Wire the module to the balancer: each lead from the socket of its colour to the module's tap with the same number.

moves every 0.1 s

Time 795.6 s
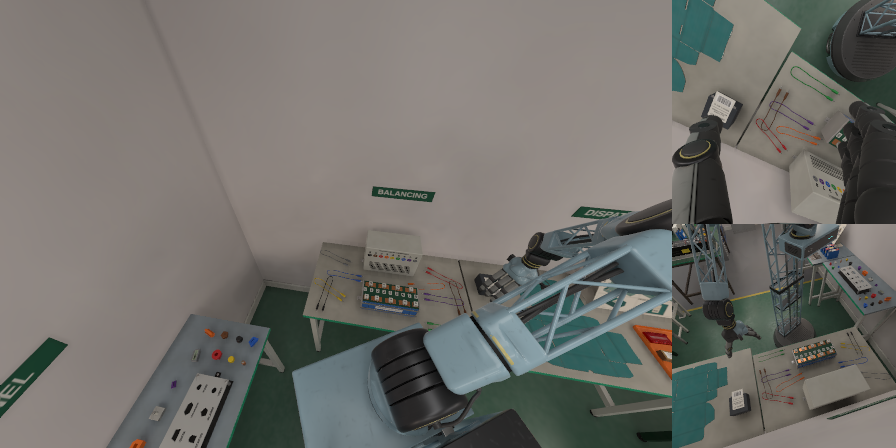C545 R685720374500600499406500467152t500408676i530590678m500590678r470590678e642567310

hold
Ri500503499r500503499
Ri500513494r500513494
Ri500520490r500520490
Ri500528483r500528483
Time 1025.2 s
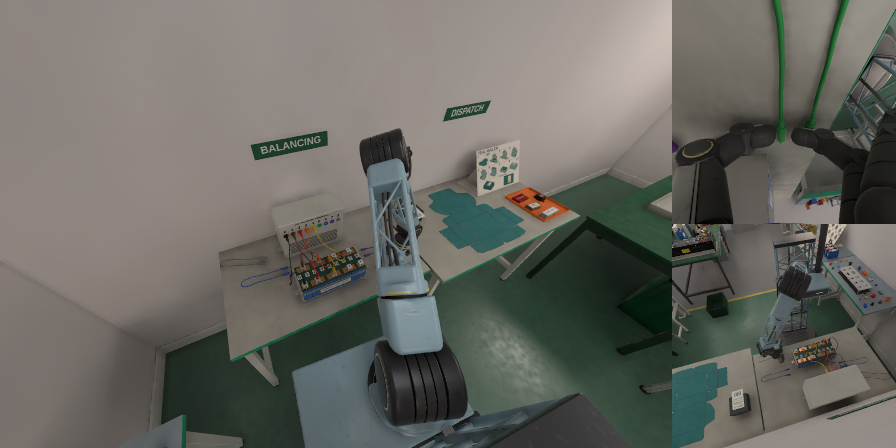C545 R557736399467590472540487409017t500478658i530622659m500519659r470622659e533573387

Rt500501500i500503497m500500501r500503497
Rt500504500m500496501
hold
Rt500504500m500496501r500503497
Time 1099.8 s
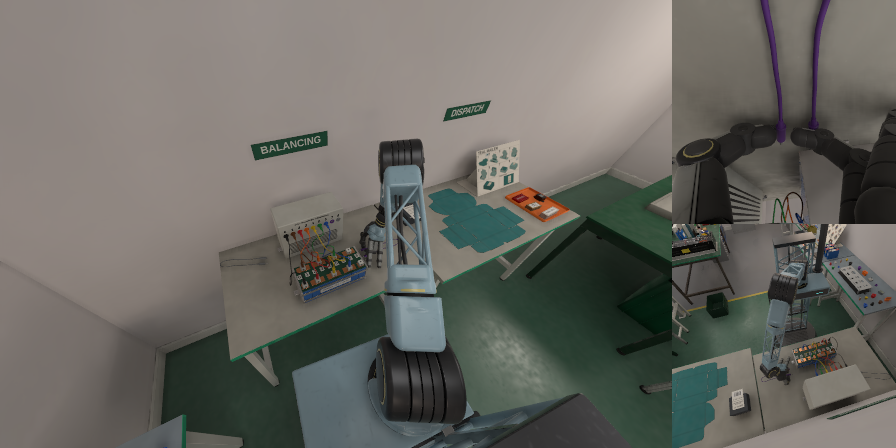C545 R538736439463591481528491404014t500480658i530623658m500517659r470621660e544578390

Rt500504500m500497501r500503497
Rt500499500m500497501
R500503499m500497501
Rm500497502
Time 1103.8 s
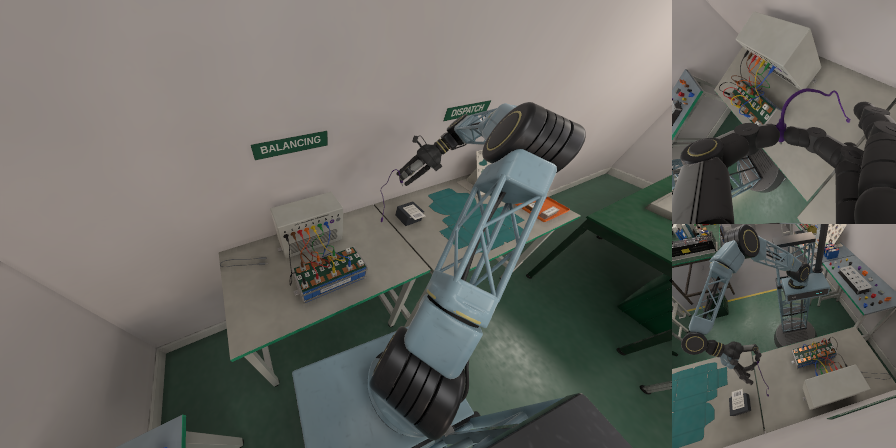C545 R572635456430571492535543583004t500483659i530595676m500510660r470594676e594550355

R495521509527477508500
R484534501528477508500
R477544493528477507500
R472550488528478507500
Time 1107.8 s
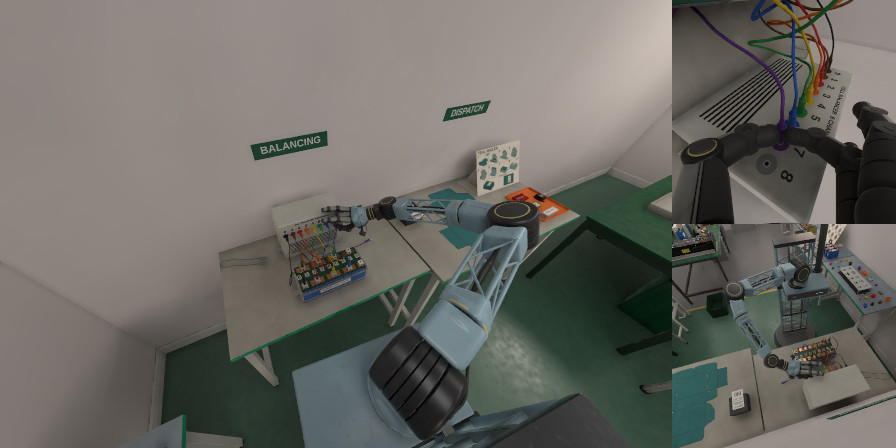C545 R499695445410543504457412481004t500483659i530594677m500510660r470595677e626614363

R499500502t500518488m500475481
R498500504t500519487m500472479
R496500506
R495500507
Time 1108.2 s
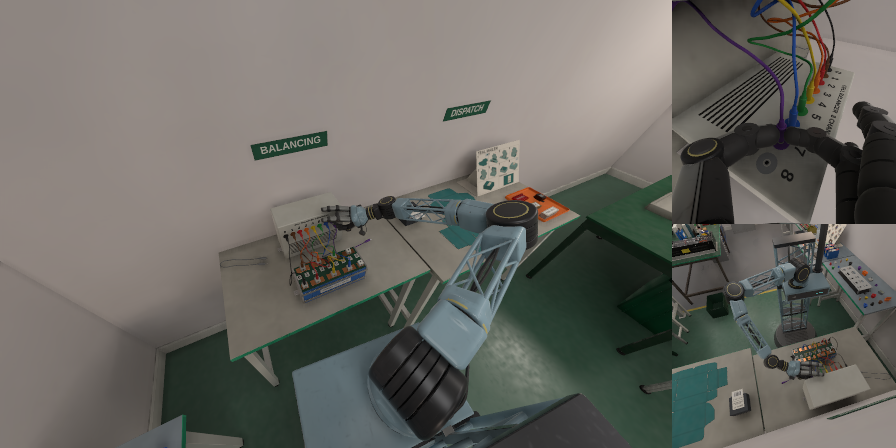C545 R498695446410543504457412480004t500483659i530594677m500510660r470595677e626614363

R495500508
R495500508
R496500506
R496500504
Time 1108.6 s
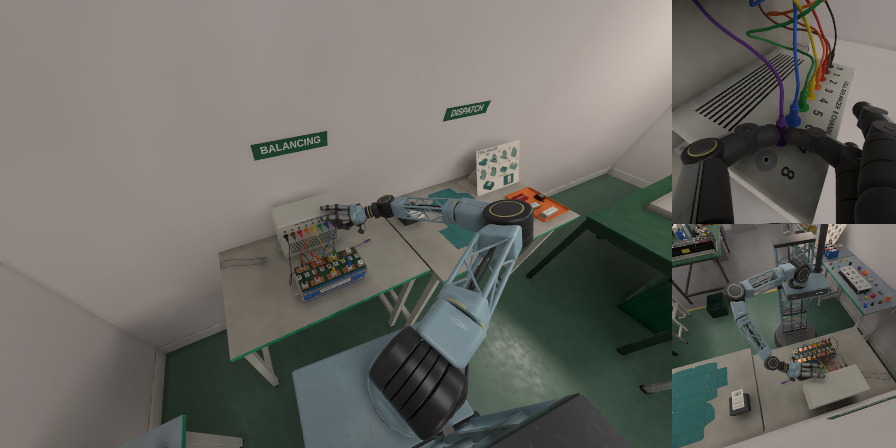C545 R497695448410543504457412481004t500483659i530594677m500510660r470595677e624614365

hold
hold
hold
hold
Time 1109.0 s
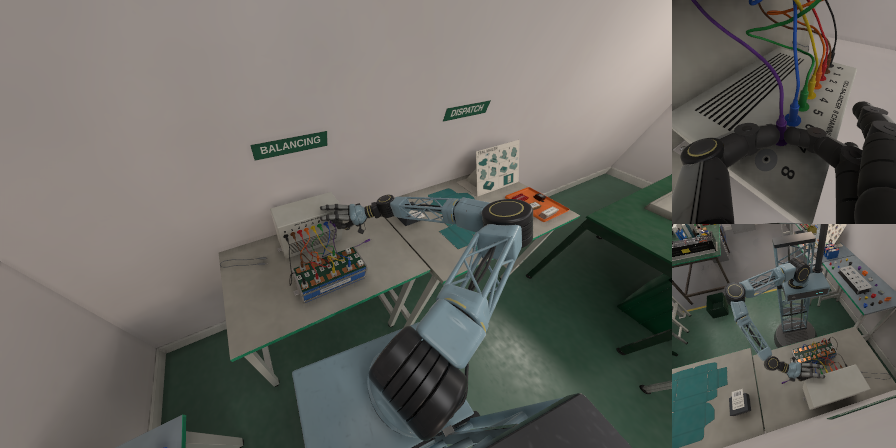C545 R497695449410543504457412481004t500483659i530594677m500510660r470595677e624614365

Rt500516490m500477484
R498500501t500506497m500490495
Rt500499500m500499500
R498501500m500501500
Rt500499500
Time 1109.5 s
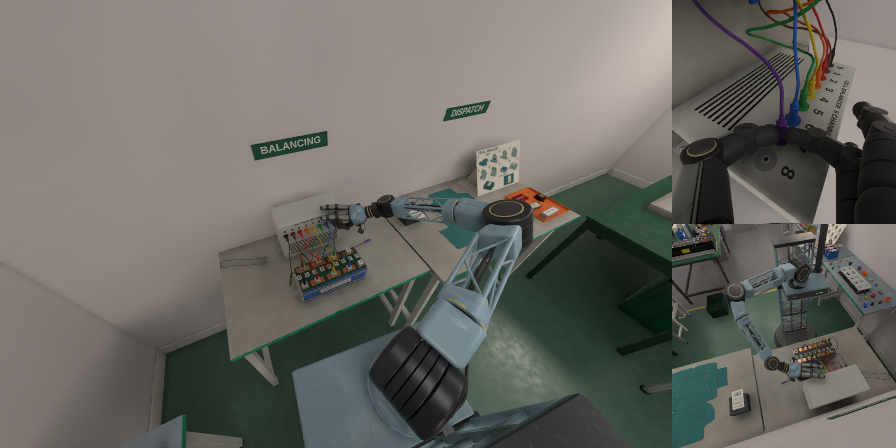C545 R497695448410543504457412480005t500482659i530594677m500510660r470595677e624615365

R500500499t500498500m500502500
R504498498t500496500m500503500
R509495498t500493500i500509496m500509500r500508496
R516489498499501500500i500517491r500517491
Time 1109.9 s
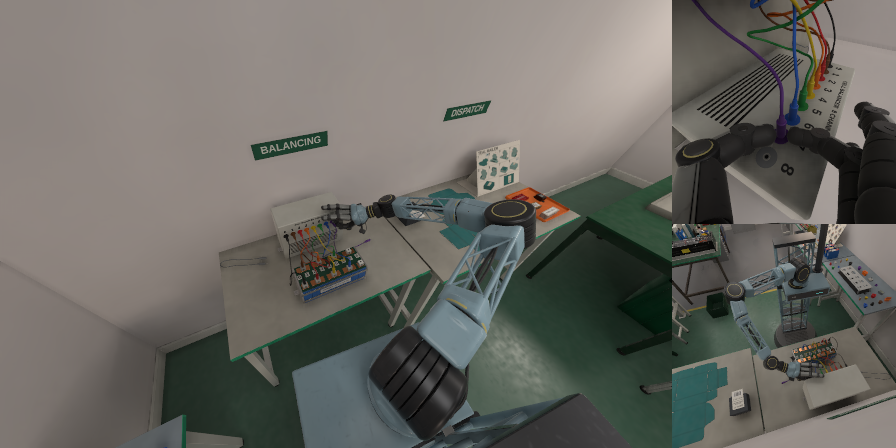C545 R499694448410543504457412481015t500477659i530598675m500516660r470599675e625614364

R522484499496502500500t500498499i500517491r500517490
R524480500491504500500t500501499i500516489r500514491e505474489
R522478500484507500500i500512491r500507495
R520478502477511499500i500510491r500508494
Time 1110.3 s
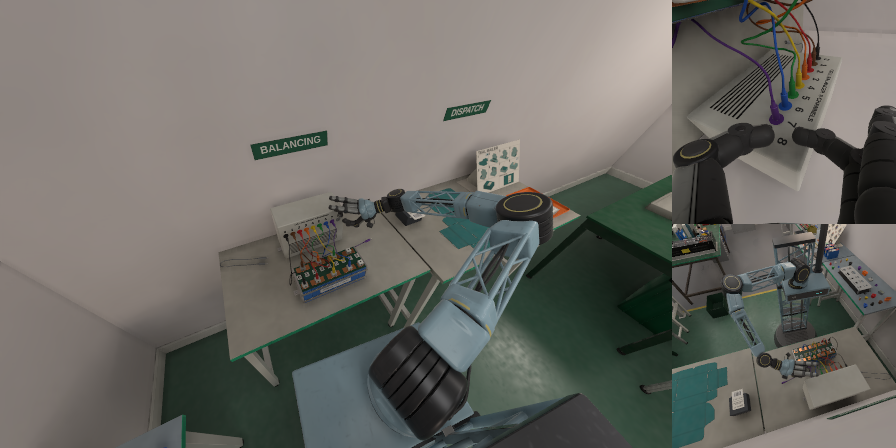C545 R508686448410544504456410498020t500477658i530615665m500520660r470615665e627604360

R519480502472514498500t500501500i500511490r500505496
R520484503471516495500r500505496
R522489503471517491500i500509492r500505495
R523494504475517487500r500506494
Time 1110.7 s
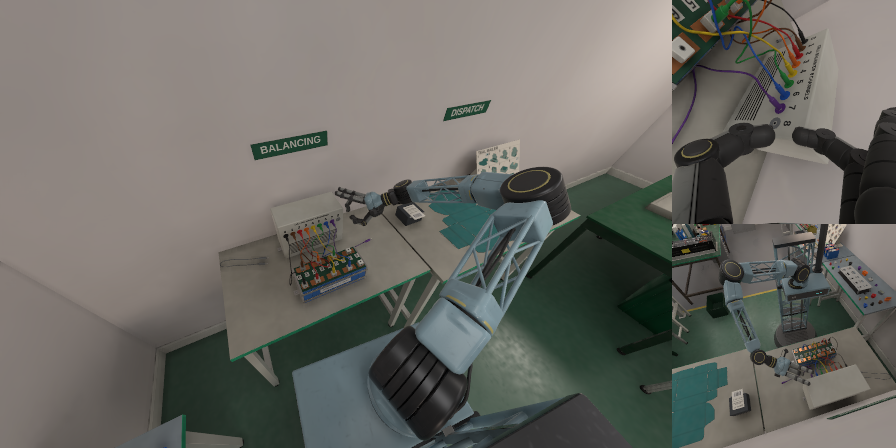C545 R517680449416554505453423543019t500478658i530621660m500520660r470620661e621585358

R522499504478517484500i500505496
R520505504483516481500i500504497r500503497
R519509503486516479500i500501498
R517512503490515478500r500503497
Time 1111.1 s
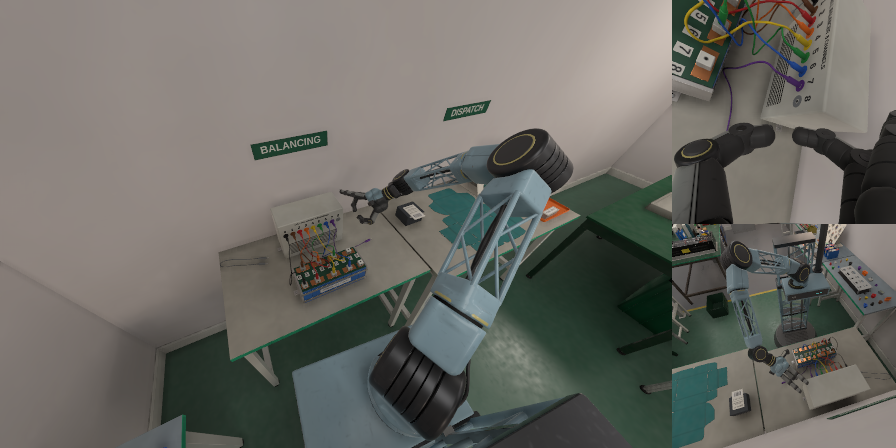C545 R526683451434574508451449570019t500478658i530623658m500520660r470618663e604563359

R515514503492514477500i500501499r500507494
R513516502494513477500i500505496
R512518502496512477500i500505496e445473508
R511520501498511477500i500502498r500503497e450481508
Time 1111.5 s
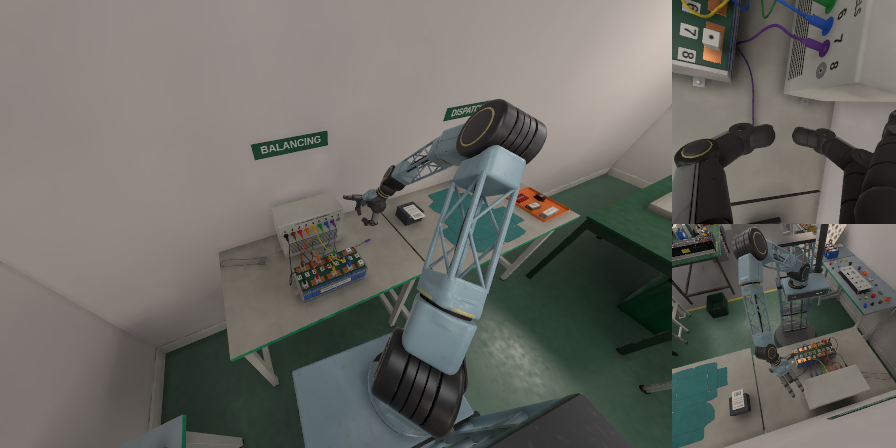C545 R533690452460591511453470583019t500478658i530625657m500520660r470624657e583550362

R511522501499511477500e449487510
R508522502500510478500i500501499e445490511
R506521501501509479500r500503497e444493511
R506520501502508480500e443497512
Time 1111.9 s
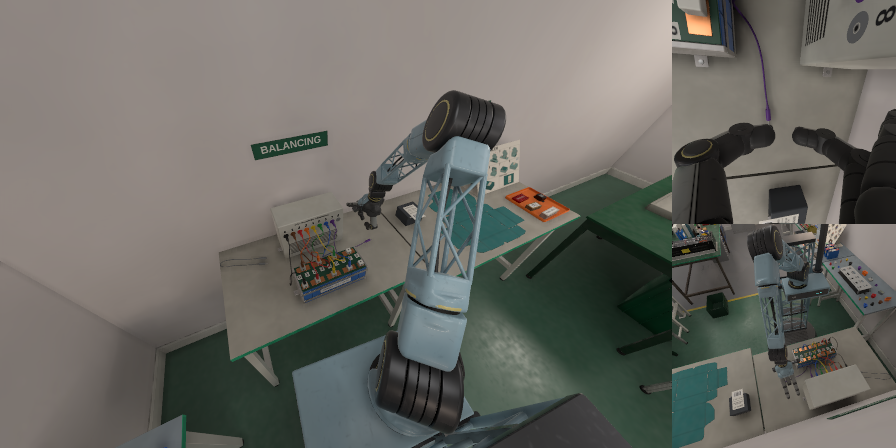C545 R537698452489598515459482590019t500478658i530623658m500520660r470622660e564546366

R506521500502508481500e442501512
R504522500502507482500e441506513
R504524500502507482500e440511514
R504526500502506482500e440516515
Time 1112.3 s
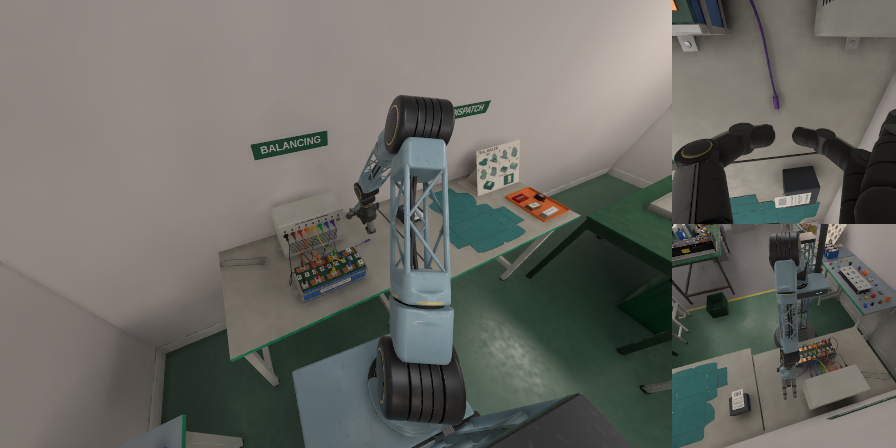C545 R540707453514598517466489593019t500478658i530624658m500520660r470622659e543548371

R504528500503506482500e438521515
R504531500503505483500e436526514
R503530500503504486500e440529513
R502525500501502490500e455525510
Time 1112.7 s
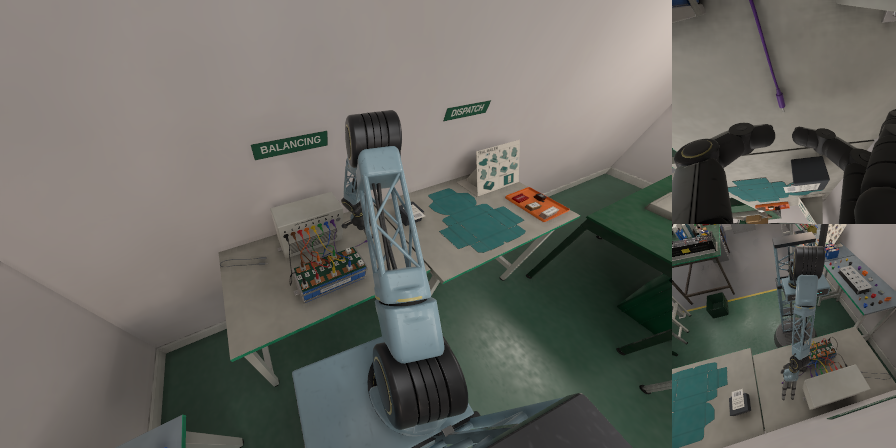C545 R542717454534592519472491595019t500478658i530624658m500520660r470622659e521557376

R501518499501501494500e472518507
R501510499e486510503
hold
hold
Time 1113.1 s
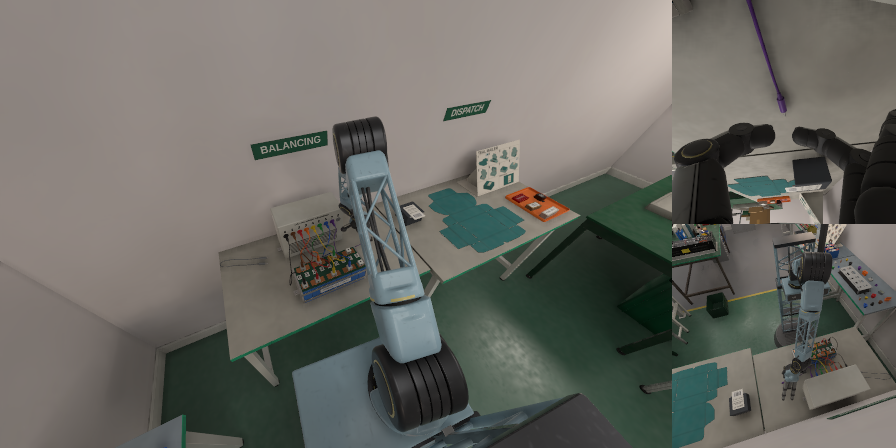C545 R543720454537591519472491596019t500478658i530624658m500520660r470622659e514561378

R500501499
hold
hold
R501508500500499500500
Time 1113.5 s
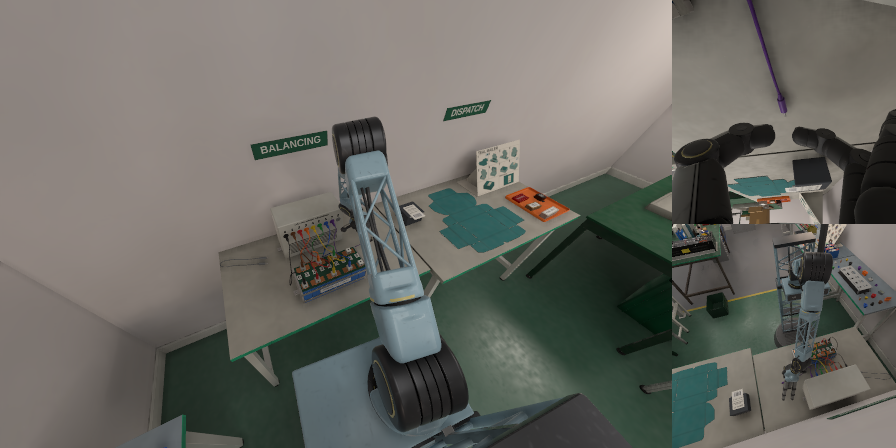C545 R543721454537591519472491595019t500478658i530624658m500520660r470622659e514561378

R501517501499498501500
R502527502499497501500
R502529503500497501500
R501526501
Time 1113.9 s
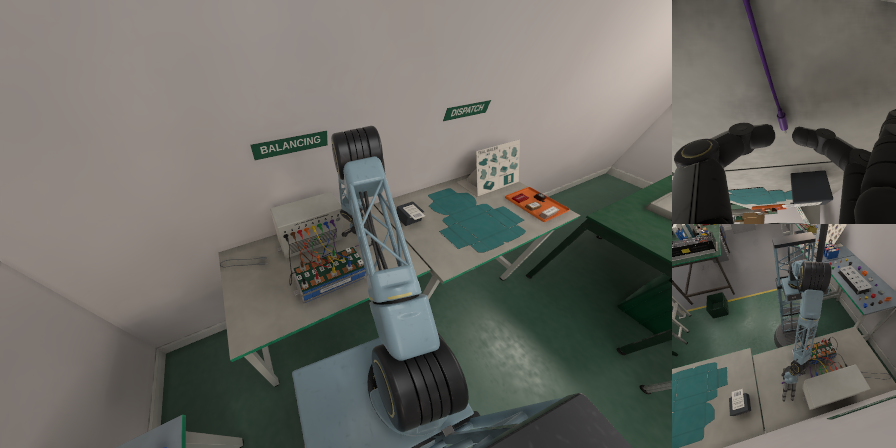C545 R543731454536591520468492594019t500478658i530624658m500520660r470622659e513568382

R500519501500498500500
R501512500500499500500
R500508500
hold
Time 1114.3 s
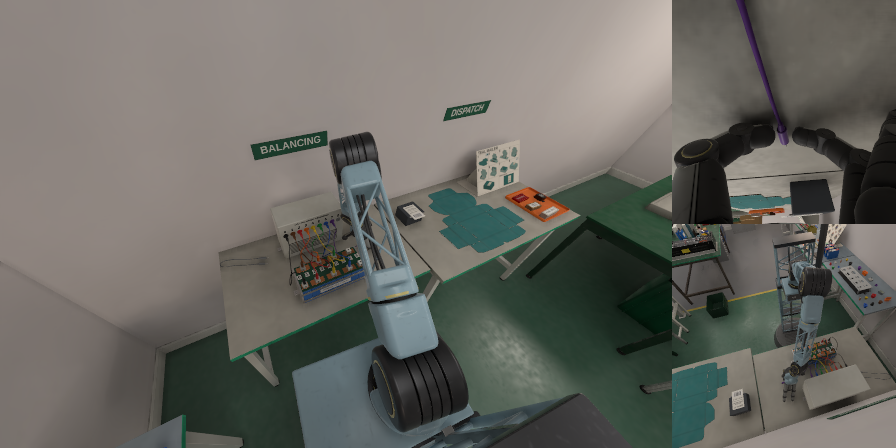C545 R543736455536591520467492594019t500478657i530624658m500520660r470622659e512573384

hold
Rt500500501
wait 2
Rt500503501i500501499m500497500r500502498
Rt500504501m500495500
hold
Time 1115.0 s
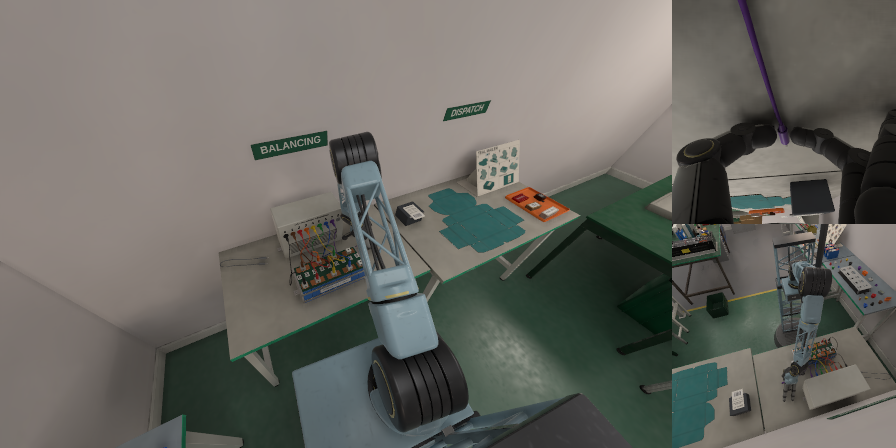C545 R543736454536591520467492594014t500480658i530623659m500517660r470621660e512573384

Rt500504500m500495500r500503497
Rt500504500m500495500
Rm500495500
Rt500504500m500499500
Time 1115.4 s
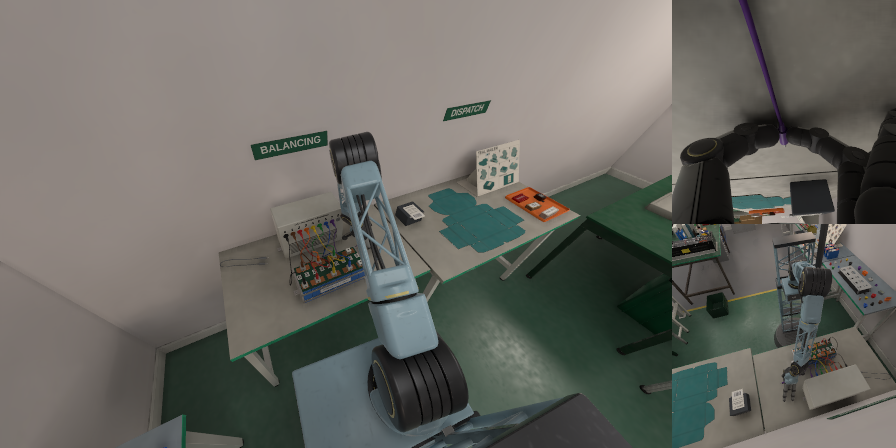C545 R543736454535591520467492594007t500483658i530623659m500513661r470621660e512573384

Rt500502499i500501499m500494497r500503497
Rt500509494i500498502m500484489r500500499
Rt500514490i500495504m500474481r500496503
R500501500t500516489i500492507m500473480r500494505
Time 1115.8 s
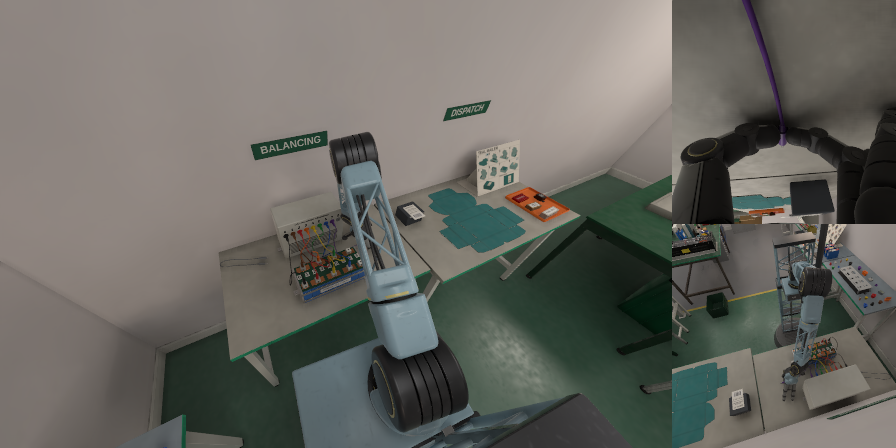C545 R543736455535591520467492594005t500484657i530619662m500512660r470615665e512573384

Rt500518489i500491507m500471479r500495504
Ri500491507r500496503
Ri500491507r500496502
Ri500491507r500497502
R501500499
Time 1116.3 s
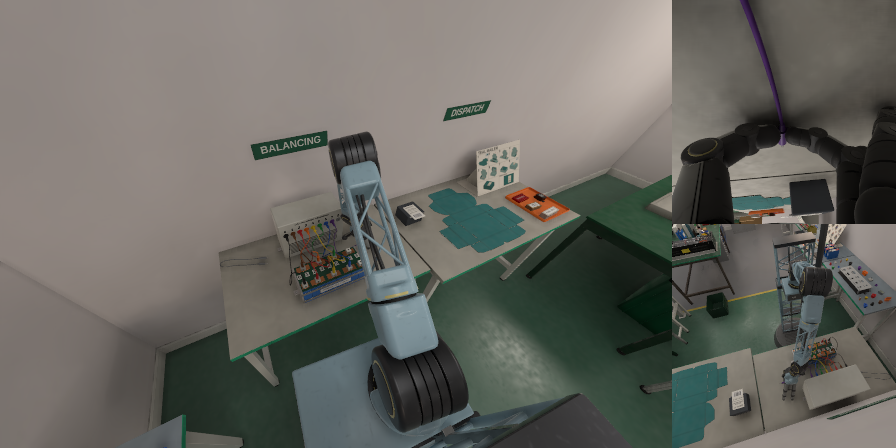C545 R543736455535591521467491594005t500484658i530617664m500511660r470609670e511573384

R501496499r500495503
R501490498r500496502
R499481496498501502500
R495473492498503505500t500516489i500498502m500473480r500496502
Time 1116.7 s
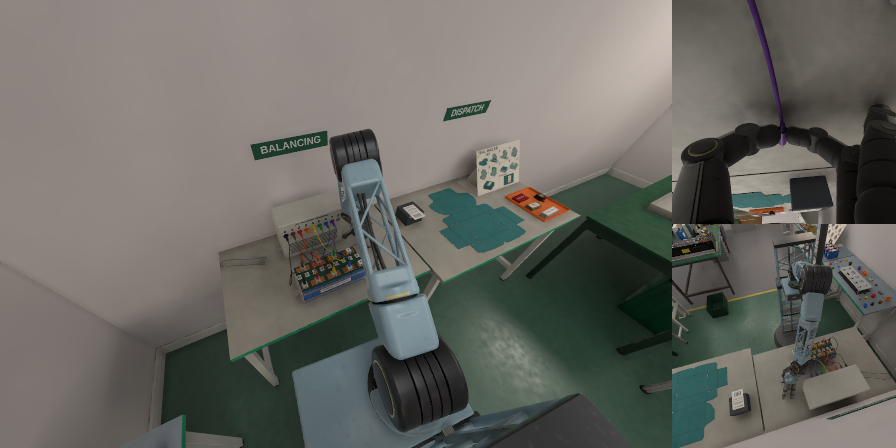C545 R543732454534592520468492594005t500484658i530608670m500512660r470605672e513569382

R491465487497506511500t500513492m500477485r500494503e536463485
R486464481496508516500t500515490m500475482e543460482
R484465477496509520500t500517489i500498501m500472480r500495502e552461480
R484468475496509522500t500518488i500496502m500471478r500496502e558466479
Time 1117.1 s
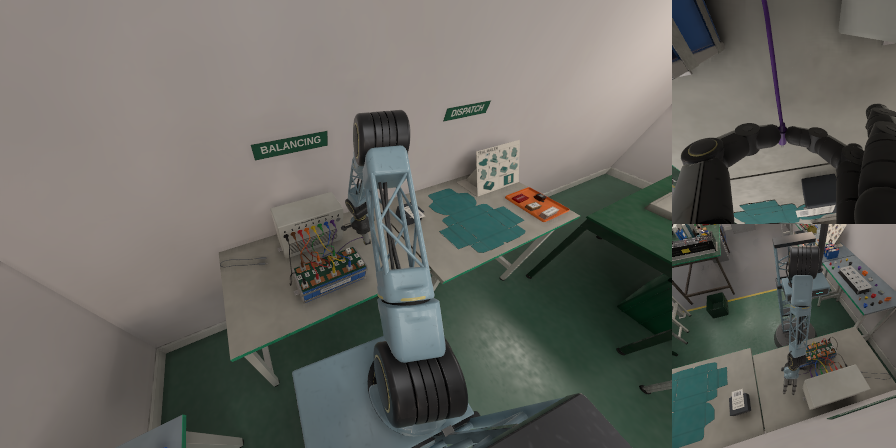C545 R538719447518597514479490597005t500484658i530607671m500511660r470599675e528554376

R486471477496509523500r500496501e560473480
R487475480497508522500i500496502r500497501e560480482
R489478482497507521500i500496502e559485483
R489479483498506521500e559490483
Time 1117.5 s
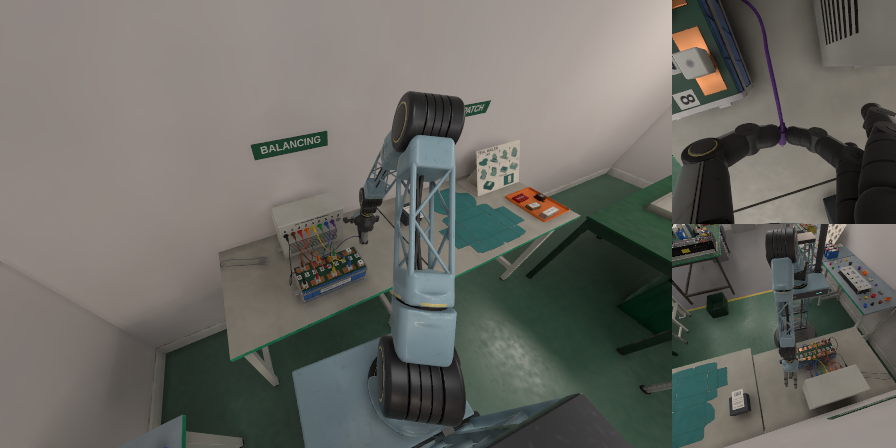C545 R531709438491599510492489599005t500484658i530602673m500511660r470595676e549545368

R490480484498506521500i500496502e558494483
R491481484498506521500e557498483
R491483484498506521500e556502484
R491483484498505522500i500498501e556505484
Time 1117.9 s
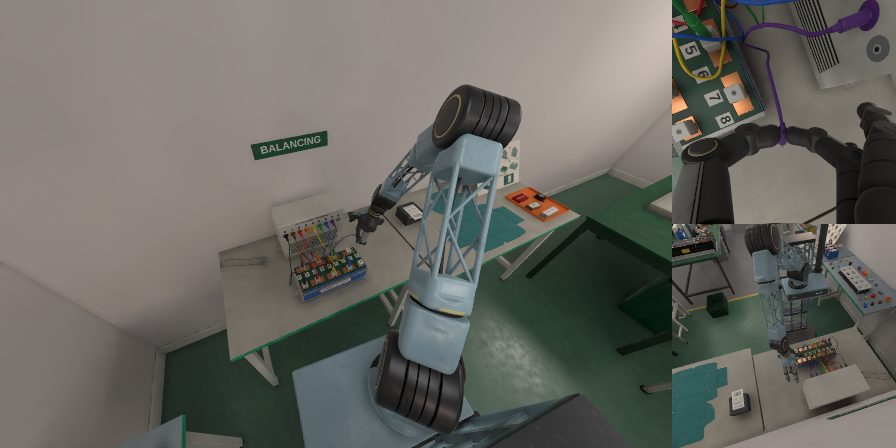C545 R526701431466593509503491600005t500484658i530598675m500511660r470595676e569543361

R491483484499505524500e557509484
R491483483499505525500e556513484
R491483483499505525500e553516485
R490483484498504525500e554522486
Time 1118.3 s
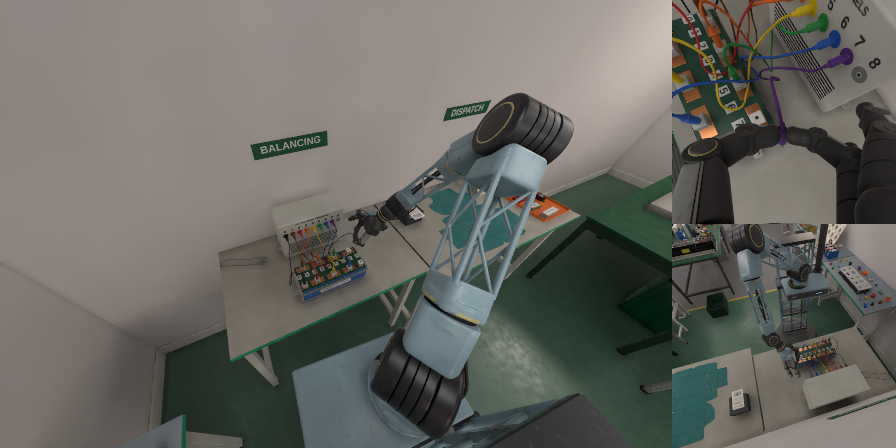C545 R522694425439579512512495599005t500484658i530597676m500511660r470595676e589546355

R490484485499504526500e559530487
R491486485499504526500
R492490486499504524500
R492495488499503521500
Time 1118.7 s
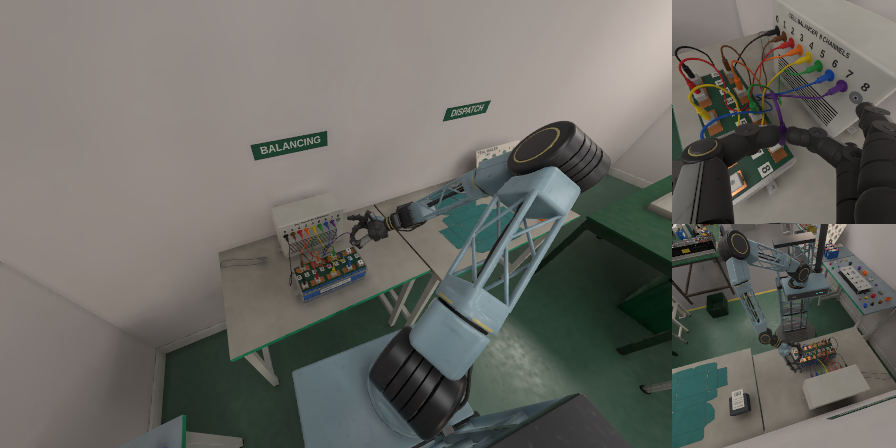C545 R517688419418555514518501598005t500484658i530597676m500511660r470595676e610558350

R494504491500502516500
R497510494500501510500
R499513497500501505500
R499512499
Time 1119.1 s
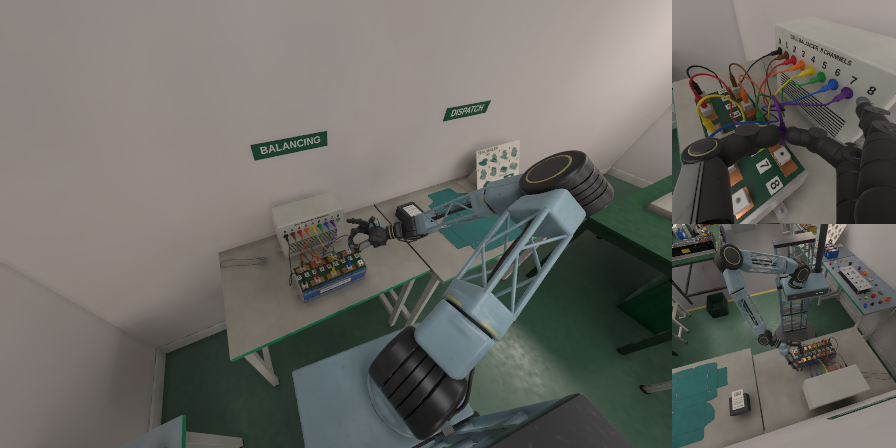C545 R515690416411542516519504598005t500484658i530597676m500511660r470595676e622571349

R500508500500500501500
hold
Rt500515491i500498501m500474482r500498501
Rt500512493i500496502m500479486r500495502
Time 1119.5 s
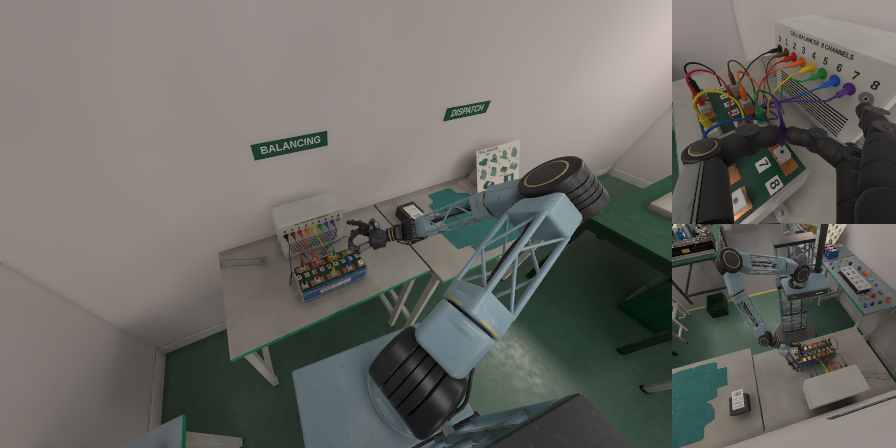C545 R516692416410541516519504598004t500484658i530597676m500511660r470594676e623574350

Rt500509495i500496502m500484490r500494502
R499502500t500508495i500498500m500486491r500498501
R499507499500500501500i500500499r500502500
R499512499
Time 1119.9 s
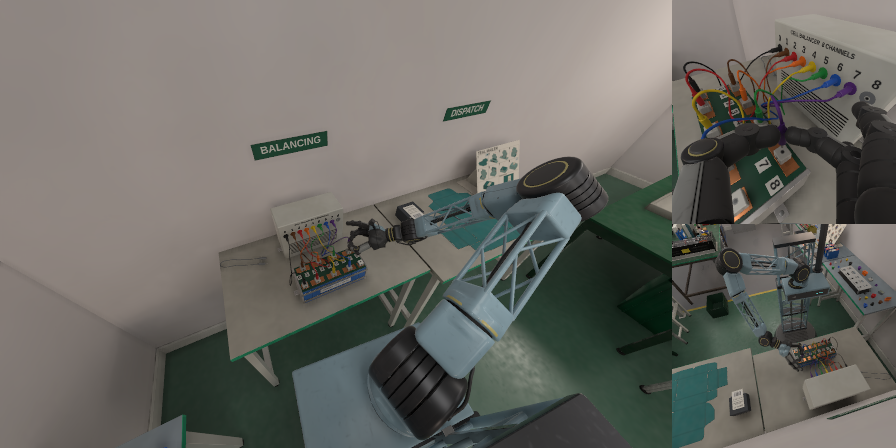C545 R515693416410541516519504598005t500483658i530593677m500511660r470591678e623575350

R500514500500500502500r500502499
R499513500
R500510500
R500506500
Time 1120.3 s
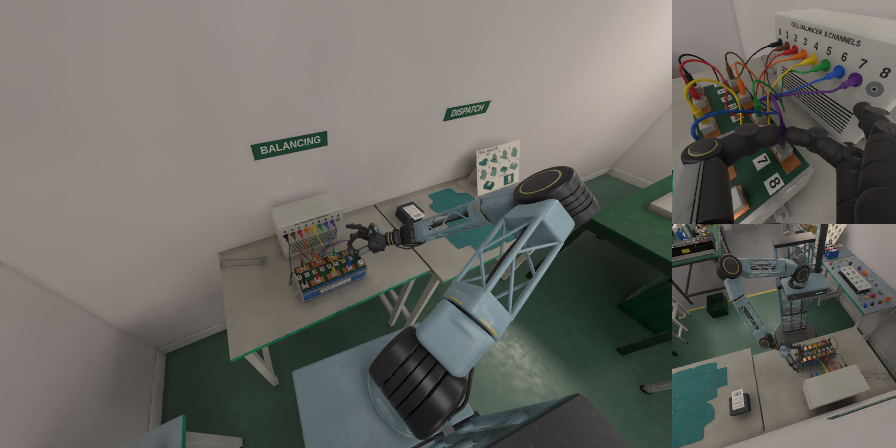C545 R515699416409539516519504598005t500484658i530594676m500511660r470593677e625581352

Rt500509495m500484490r500502499
Rt500511494m500481488
Rt500513492m500479485
Rt500515491m500476483
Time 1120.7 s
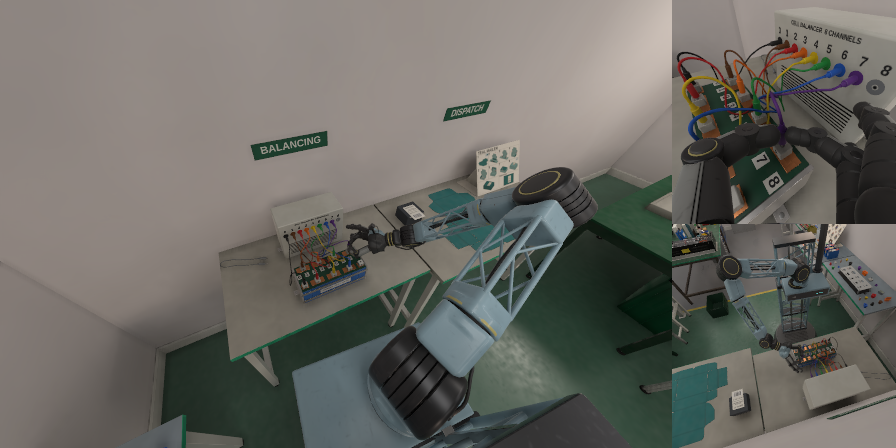C545 R515699417409539516519504598005t500484658i530594676m500511660r470594676e625582352

Rt500517489m500472479
R500503500t500518488m500471478
R499506500
R499508500
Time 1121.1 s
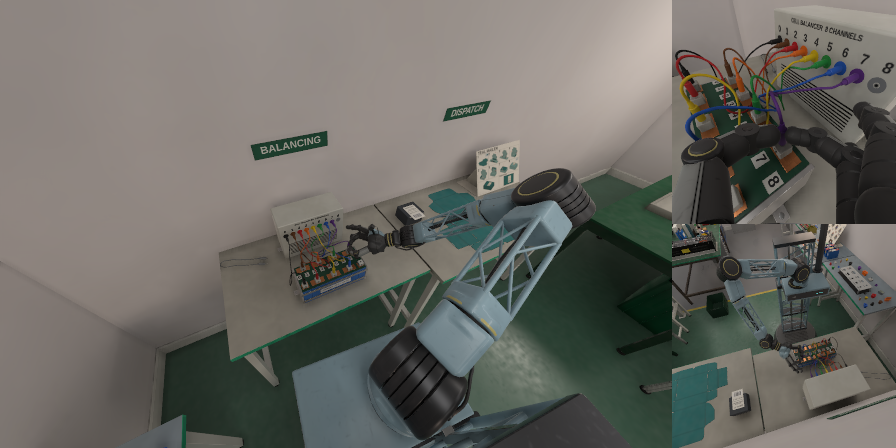C545 R515700417409539516519504598005t500484658i530594676m500511660r470595676e625583352

R499508499
R499509499
R499510499
R499508499
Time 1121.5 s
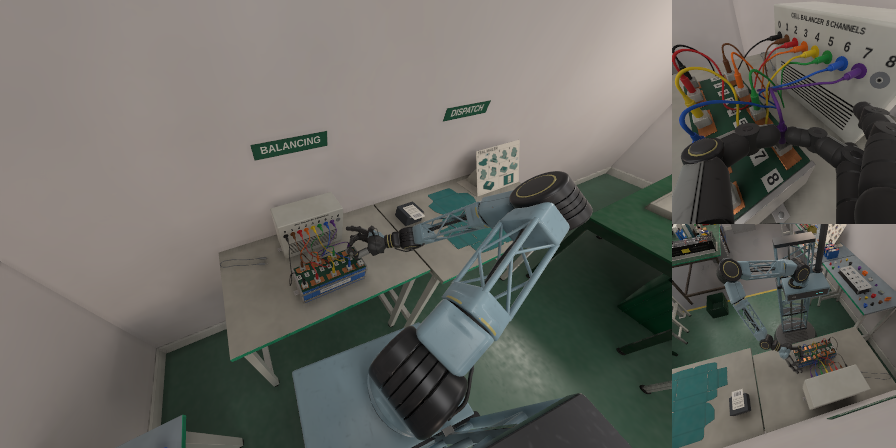C545 R515703417409539516519504598005t500484658i530594676m500511660r470595676e626585353

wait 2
R498503500t500515490m500476484
R498502500t500506497m500490495
Rt500499500m500499500
R498501499m500501500
R498500499t500499500
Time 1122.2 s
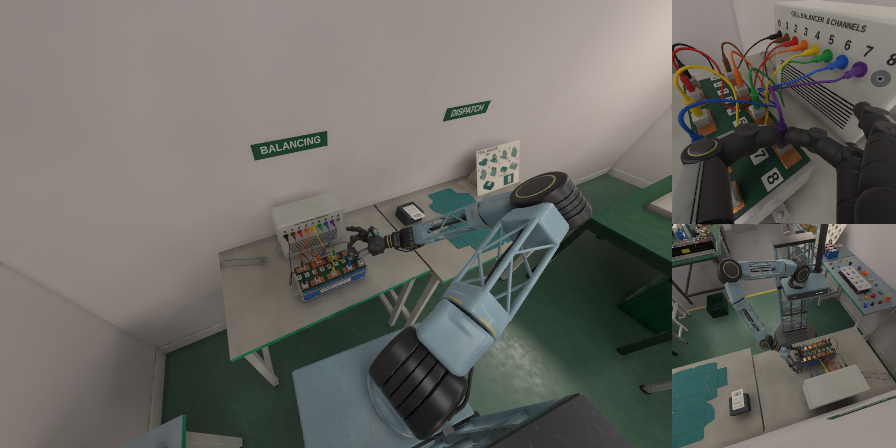C545 R515703417409539516519504598005t500483658i530594676m500511660r470595676e626585353

R499498500t500498500m500501500
R503496499500500498500t500496500m500503500
R508493497499500495500t500493500i500509496m500508500r500509496
R514488495499500490500i500519490m500508500r500519490e485461491
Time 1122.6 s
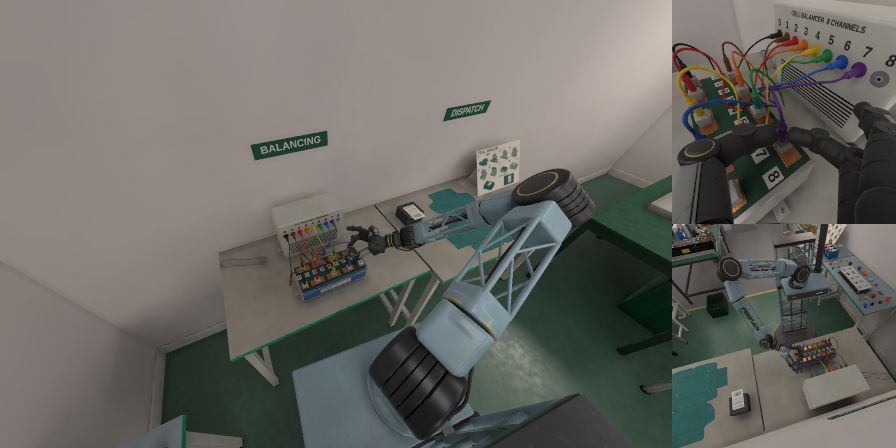C545 R517702416411542516520504598012t500479658i530596676m500515660r470596675e625581352

R515483493498499486500t500498500i500520489m500505500r500520488e476448490
R512481493498498484500i500517488r500516489e465441491
R508481492498498483500i500512490r500513490e457440493
R505482493498498482500i500509492r500509493e455444491
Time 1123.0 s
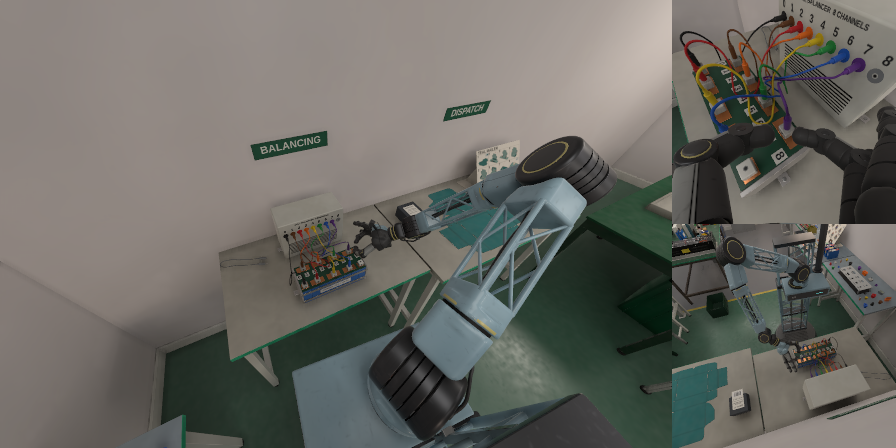C545 R522695413421560514519503598020t500477658i530618662m500520660r470618662e613560348

R505479492498498481500r500506495e454445487
R505477492498497480500i500504497e450447484
R503475491498496480500e444447483
R502474491498496480500e441451481
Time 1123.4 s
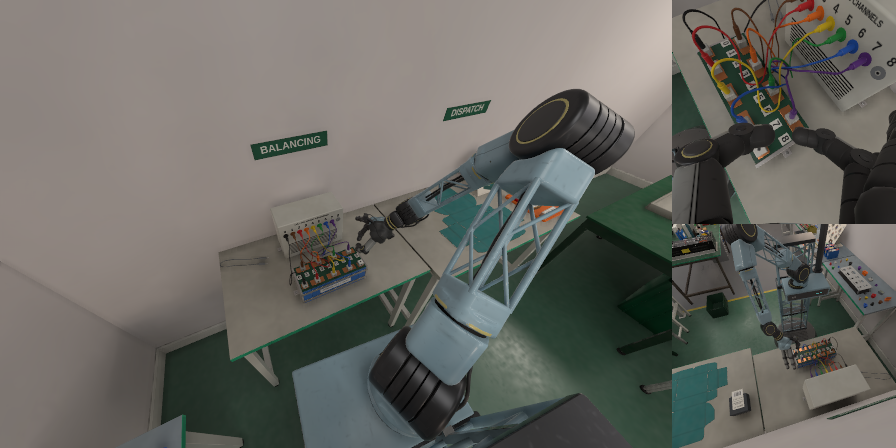C545 R524687410439579510516501599019t500477658i530625657m500520660r470624657e594539342

R501473490498496480500e440455479
R498473489498496480500e440460478
R492474490498495481500e441466479
R481480492499496484500e446475485
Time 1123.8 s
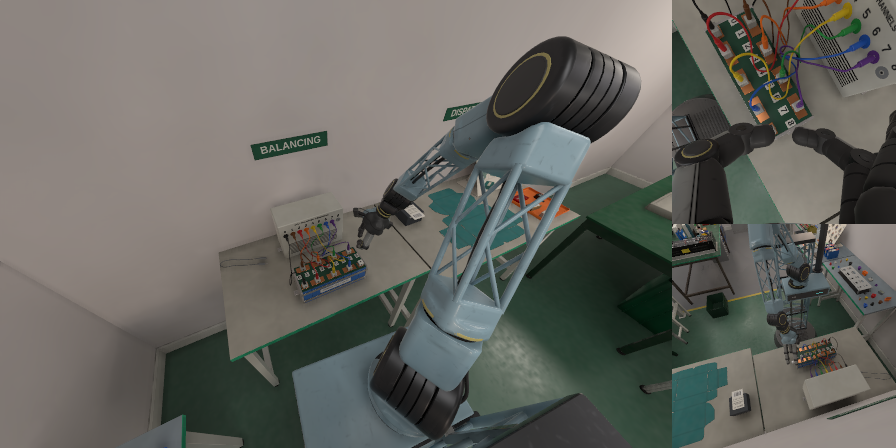C545 R525677405461592505511499599019t500477658i530625657m500520660r470624657e572523333

R469487495499497488500
R457494497499498493500
R450498497500498496500
R447499496
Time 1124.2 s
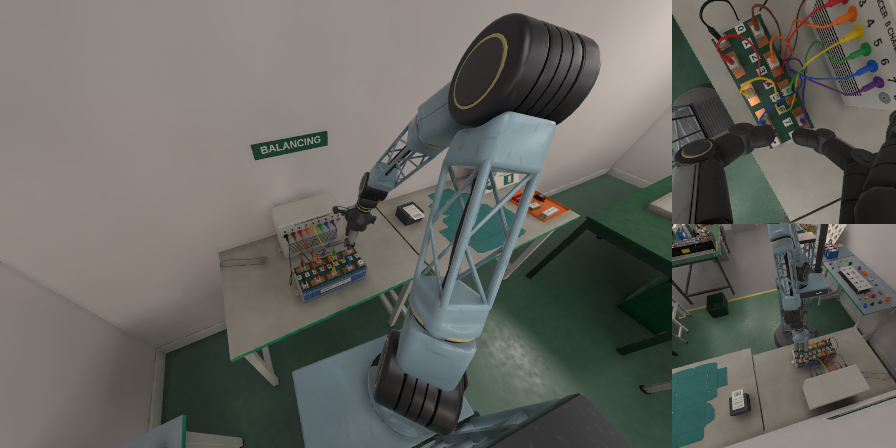C545 R510673404472596504508499600019t500477658i530625657m500520660r470624657e555518332

R446498494500499498500
R445497494500499498500
R444496493500499497500
R445496492501499497500e471501502
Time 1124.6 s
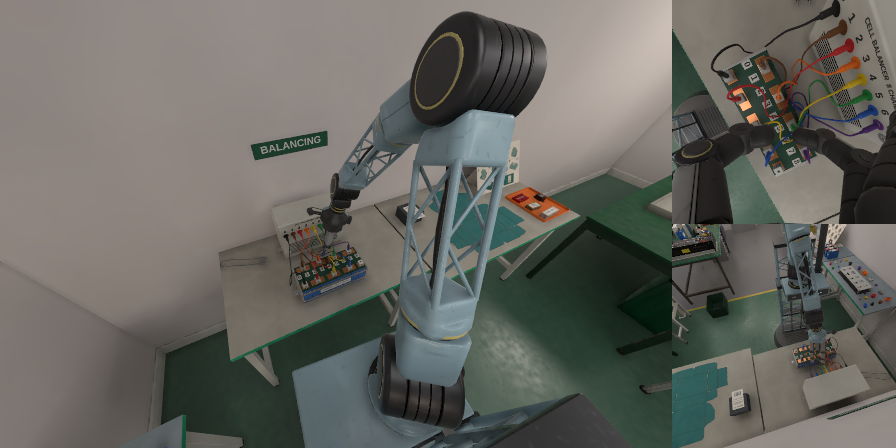C545 R488672401476597503507498600019t500477658i530625657m500520660r470624657e541518334

R447496491501499496500e480503505
R444496491500500496500e484506510
R438495490500500495500e481509515
R432497489500499494500e477513520
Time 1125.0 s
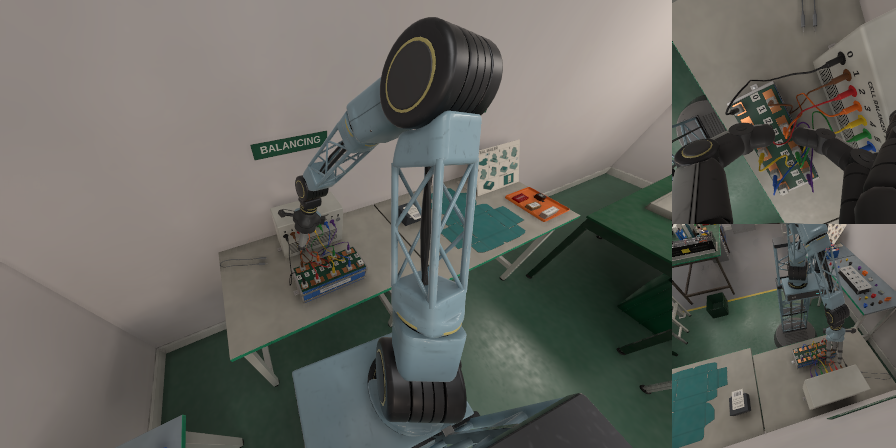C545 R465671398482598504506497600019t500477658i530625657m500520660r470624657e533520337

R430498489501499493500e474518525
R435501491500499493500e473522530
R443504494500500492500e469523528
R448506496501500492500e461522521
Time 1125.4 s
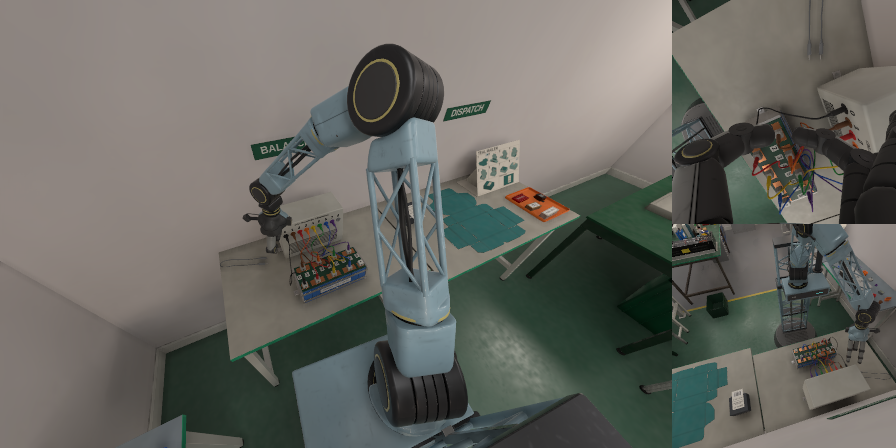C545 R440671395493600504505496600019t500477658i530625657m500520660r470624657e522528348

R450510498501500492500
R451513499501499491500
R453519503501499490500
R455526508501499488500
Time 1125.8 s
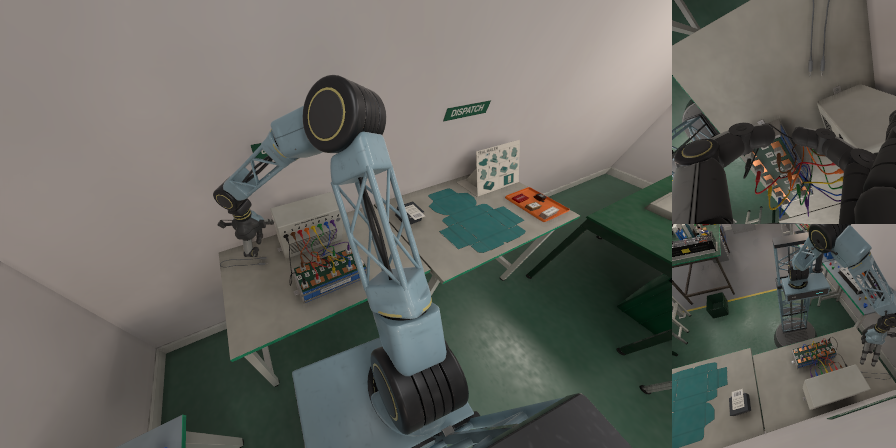C545 R420676395506600505503495600019t500477658i530625657m500520660r470624657e502539355

R458533512501499487500
R465540517501499486500e443554516
R474544521502500487500e449557515
R485549526502500488500e456559514
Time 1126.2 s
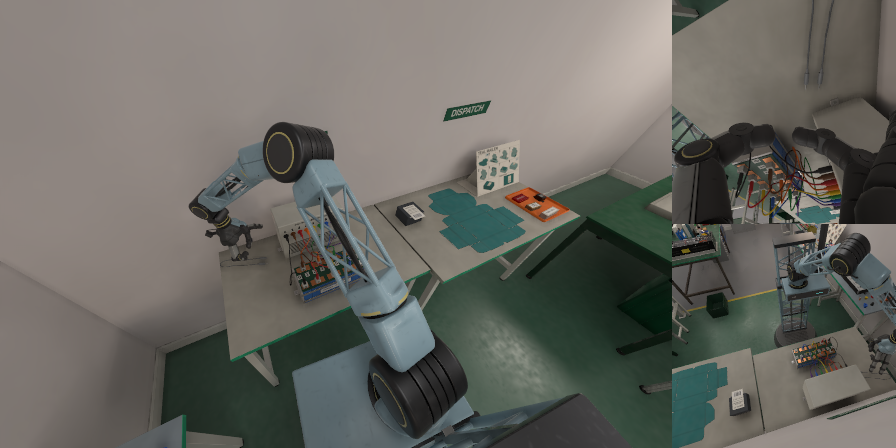C545 R406690401524597505502494600019t500477658i530625657m500520660r470624657e479560361

R494553530502499489500
R499555530501499490500e461555504
R502553527501499492500e466551501
R502544520502500494500e476543501
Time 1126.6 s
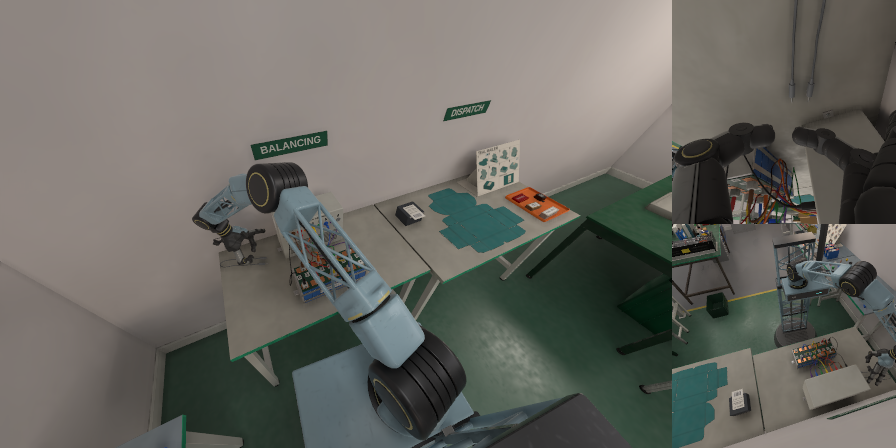C545 R404711412538592506500493600019t500477658i530625657m500520660r470624657e463583364

R503533513502500496500
R502519508
R502509503
R501502501
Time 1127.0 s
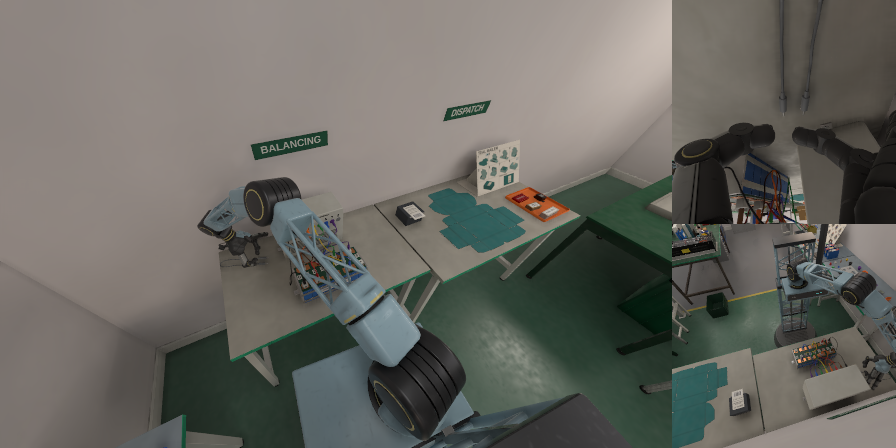C545 R405721416542591507500492600019t500477658i530625657m500520660r470624657e459593365

hold
hold
R501507500501499500500
R501516501502498501500
